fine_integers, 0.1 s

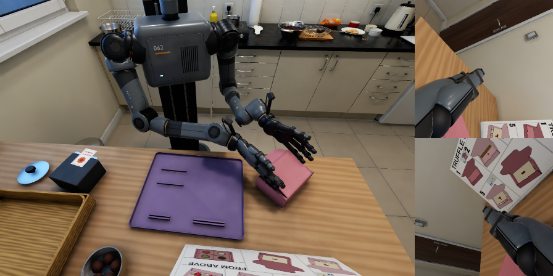R 581 234 1011, 23 96 13, 92 -18 -35, 26, tips 58 103 74, 33 143 96, 6 149 107, -22 145 96. L 567 272 1009, 88 -46 13, -48 -80 36, 28, tips 58 -103 74, 33 -143 96, 6 -153 101, -22 -144 97. Camera 884 -88 1481, -66 18 -73, 27 96 -1
58148,23429,101093,-13723,-7248,-11743,2625,5844,10313,7381,3337,14314,9629,560,14861,10683,-2197,14511,9634,56668,27190,100944,17367,-965,18056,2798,5750,-10311,7404,3331,-14260,9640,560,-15257,10101,-2187,-14419,9713

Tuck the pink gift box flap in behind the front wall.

58143,23524,101055,-13692,-7202,-11697,2672,5809,10327,7379,3348,14244,9698,560,15289,10153,-2197,14411,9634,56725,27105,100844,17297,-882,17996,2800,5753,-10308,7406,3340,-14287,9589,560,-15276,10081,-2194,-14188,9936
